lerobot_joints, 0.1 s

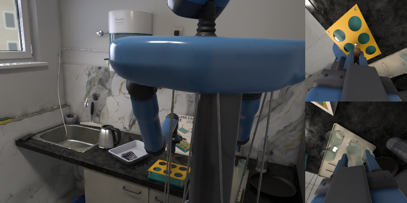R joints 25 30 67 0 -97 -31, 562 -441 145, 0 0 -100, 10 -100 0, 56. L joints -27 23 81 0 -104 38, 519 -9 160, 0 0 -100, 19 -98 0, 17. Torso joints 817. Base. Camera -789 300 810, 96 -14 -23, -14 -99 2
{"right_j1.pos": 25.1, "right_j2.pos": 29.9, "right_j3.pos": 67.4, "right_j4.pos": 0.1, "right_j5.pos": -97.4, "right_j6.pos": -30.7, "right_grip.pos": 59, "left_j1.pos": -27.1, "left_j2.pos": 23.0, "left_j3.pos": 81.2, "left_j4.pos": 0.0, "left_j5.pos": -104.2, "left_j6.pos": 38.2, "left_grip.pos": 18, "t1.pos": 816.6, "forward.pos": 0.0, "left.pos": 0.0, "turn_left.pos": 0.0}

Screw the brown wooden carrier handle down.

{"right_j1.pos": 25.1, "right_j2.pos": 30.0, "right_j3.pos": 67.2, "right_j4.pos": 0.1, "right_j5.pos": -97.3, "right_j6.pos": -30.8, "right_grip.pos": 59, "left_j1.pos": -27.2, "left_j2.pos": 23.1, "left_j3.pos": 81.0, "left_j4.pos": 0.0, "left_j5.pos": -104.1, "left_j6.pos": 38.2, "left_grip.pos": 0, "t1.pos": 816.6, "forward.pos": 0.1, "left.pos": -0.1, "turn_left.pos": 0.0}
